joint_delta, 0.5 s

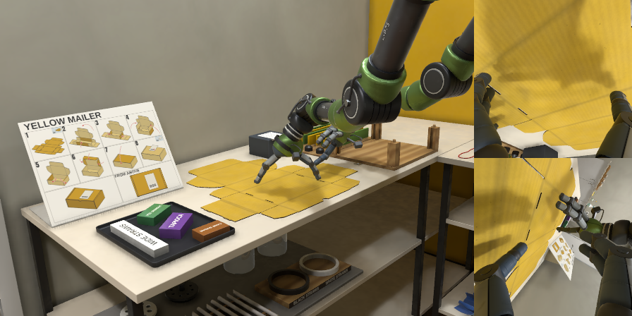R joints 16 26 51 38 -70 -133, 629 -176 878, 2 94 -35, -47 32 82, 82, tips 0 -50 146, 12 49 147, -12 49 147. L joints -29 26 58 -40 -73 -85, 622 -8 828, 13 -11 -99, 58 81 -1, 126, tips 0 94 133, 12 -93 134, -12 -93 134. Torso joints 703. Base. Camera -307 1022 1306, 72 -64 -28, -67 -74 -5

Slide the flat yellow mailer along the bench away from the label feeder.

R500504493501503498499t500500500i500501500m500501500 L496507430489545551500t500500501i500500500m500500500 B500500500
